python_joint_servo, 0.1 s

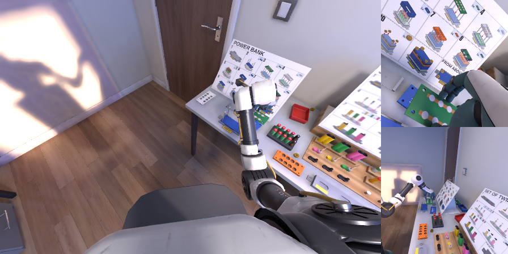R joints 22 12 106 -18 -100 44, 484 -371 125, 1 -1 -100, 61 -79 1, 41, tips 14 20 124, 23 75 125, 6 77 125, -10 43 56, -22 42 51. Torso joints 348. Base. Head -6 54. Camera 81 -12 637, 56 -6 -83, -11 -99 0
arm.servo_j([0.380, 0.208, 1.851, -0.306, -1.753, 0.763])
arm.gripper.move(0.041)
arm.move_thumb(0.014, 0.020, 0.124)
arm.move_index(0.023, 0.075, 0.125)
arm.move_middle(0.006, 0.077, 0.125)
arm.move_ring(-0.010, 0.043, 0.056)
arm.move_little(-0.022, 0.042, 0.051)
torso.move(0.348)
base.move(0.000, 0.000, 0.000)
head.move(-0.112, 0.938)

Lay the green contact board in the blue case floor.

arm.servo_j([0.399, 0.036, 1.845, -0.464, -1.742, 0.699])
arm.gripper.move(0.026)
arm.move_thumb(0.017, 0.039, 0.120)
arm.move_index(0.023, 0.067, 0.124)
arm.move_middle(0.006, 0.067, 0.122)
arm.move_ring(-0.010, 0.042, 0.056)
